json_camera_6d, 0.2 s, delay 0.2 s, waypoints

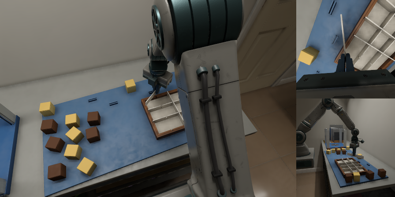R 36 -37 754, -1 57 82, 83 46 -31, 2. Base. Camera 696, 1 -57 -82
{"arm": {"position": [0.036, -0.037, 0.754], "rotation": [0.554, -0.683, 0.476, 0.833, 0.461, -0.307], "gripper": 0.002}, "base": [0.000, 0.000, 0.000]}

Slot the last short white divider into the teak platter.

{"arm": {"position": [0.050, -0.012, 0.738], "rotation": [0.277, -0.789, 0.549, 0.961, 0.235, -0.147], "gripper": 0.000}, "base": [0.000, 0.000, 0.000]}
